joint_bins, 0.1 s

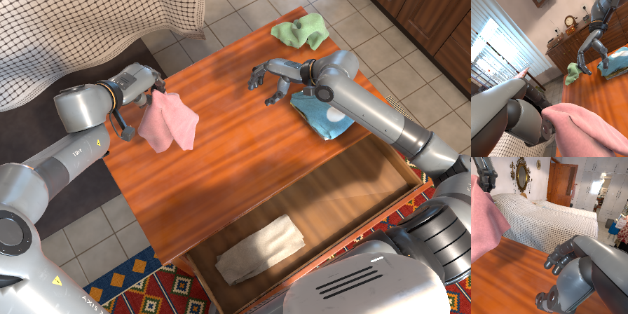R joints 4 53 -11 113 70 -47 18, 567 -242 944, 4 53 -85, 97 19 16, 41, tips 16 18 123, 26 75 125, 6 76 125, -15 76 121. L joints 123 44 -145 99 65 22 52, 632 16 1055, 12 -21 -97, -44 86 -24, 0, tips 18 -43 121, 25 -59 125, 6 -59 124, -13 -52 121. Torso joints 693. Base. Camera 144 73 1834, 32 -17 -93, -50 -86 -1

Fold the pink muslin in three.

126 130 127 131 120 128 130 108 128 128 128 128 128 128 128 128 128 128 128 128 120 123 128 112 109 141 138 0 128 128 128 128 128 128 128 128 128 128 128 128 128 128 128 128
